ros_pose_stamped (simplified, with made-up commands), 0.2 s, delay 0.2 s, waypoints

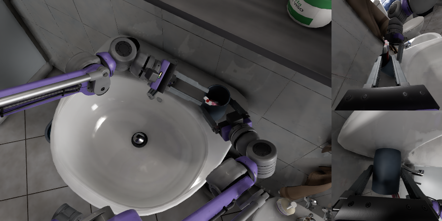R 635 -230 51, 53 73 -44, -81 59 1, 77. L 594 -195 133, 21 -91 -37, -87 0 -49, 28. Camera 251 -310 798, 35 24 -91, 53 -85 -2
right_pose: {position: {x: 0.6352, y: -0.2301, z: 0.0513}, orientation: {x: -0.381, y: 0.757, z: 0.243, w: 0.472}}
right_gripper: {position: 0.0775}
left_pose: {position: {x: 0.5937, y: -0.1947, z: 0.1331}, orientation: {x: 0.481, y: -0.673, z: 0.518, w: 0.217}}
left_gripper: {position: 0.0275}

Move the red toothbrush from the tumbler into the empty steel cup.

right_pose: {position: {x: 0.6350, y: -0.2305, z: 0.0515}, orientation: {x: -0.384, y: 0.755, z: 0.244, w: 0.471}}
right_gripper: {position: 0.0720}
left_pose: {position: {x: 0.5937, y: -0.1947, z: 0.1331}, orientation: {x: 0.481, y: -0.673, z: 0.518, w: 0.218}}
